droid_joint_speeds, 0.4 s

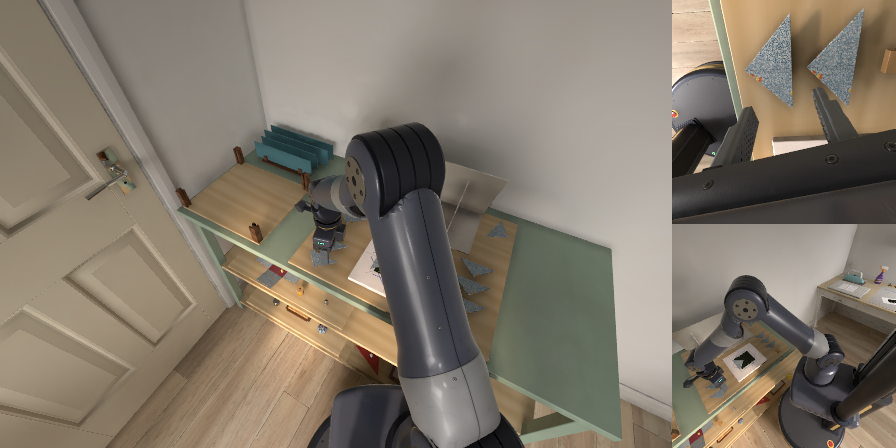R joints -27 52 78 0 51 -53, 510 229 69, -1 -1 -100, 98 -18 -1, 56. Torso joints 528. Base. Head 5 49. Camera 19 162 751, 66 6 -75, 9 -100 0

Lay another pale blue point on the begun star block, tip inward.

[-0.12, 0.10, -0.09, -0.03, -0.02, 0.65, 0.49, 0.000, 0.000, 0.000, 0.000, 0.00, 0.00]
